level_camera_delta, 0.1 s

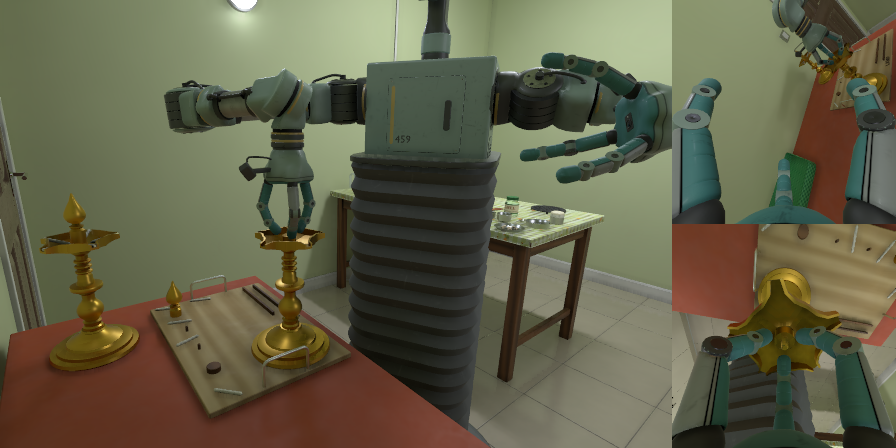R -87 195 704, 0 100 0, -30 0 95, 32, tips 0 -24 146, 21 12 146, -21 12 146. L 268 7 496, -98 10 17, 20 43 88, 142, tips 0 82 147, 71 -41 147, -71 -41 147. Base. Camera 459, 0 25 97, 100 -1 0

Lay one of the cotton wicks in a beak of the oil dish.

R500475500500500500504t500498501i501501500m499500500 L500500500500500500500 B500500500
